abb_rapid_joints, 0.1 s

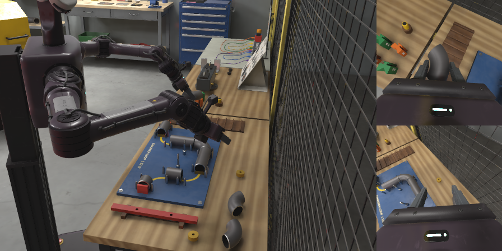R joints 80 90 -78 113 -42 6 -94, 556 -333 238, 66 38 -64, 50 -87 0, 63. L joints 71 58 -75 88 -50 -21 -79, 668 307 129, 62 -7 -78, -10 -99 0, 52. Torso joints 744. Base. Camera 132 -1312 818, 27 85 -45, 96 -29 2
T_ROB_R: MoveAbsJ [79.7,90.1,-77.6,112.7,-42.0,6.1,-94.2], vmax, fine, tool0;
T_ROB_R: g_MoveTo 63.1;
T_ROB_L: MoveAbsJ [71.3,58.3,-75.0,87.8,-49.6,-21.3,-78.8], vmax, fine, tool0;
T_ROB_L: g_MoveTo 52.1;
Set_torso [743.6];
Set_base [0.0,0.0,0.0];

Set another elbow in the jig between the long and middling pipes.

T_ROB_L: MoveAbsJ [71.2,58.9,-74.9,88.8,-49.6,-20.9,-79.1], vmax, fine, tool0;
T_ROB_L: g_MoveTo 42.1;
Set_base [0.1,0.1,0.0];
